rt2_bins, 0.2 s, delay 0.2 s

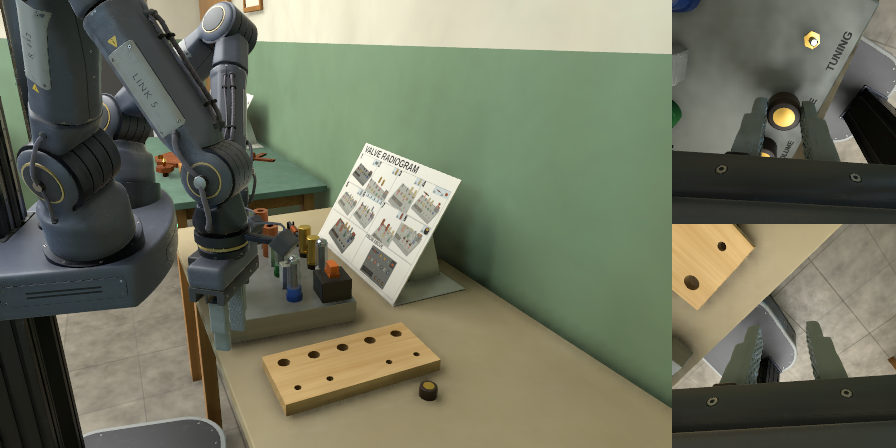R 283 -419 163, 0 0 -100, -45 -89 0, 38. L 296 -105 83, 0 0 -100, -92 -40 0, 28. Base. Camera 292 -1012 538, 21 91 -35, 97 -22 1

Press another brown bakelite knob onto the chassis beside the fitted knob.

0 128 128 128 128 128 128 167 127 128 127 128 128 128 210 128 128 128
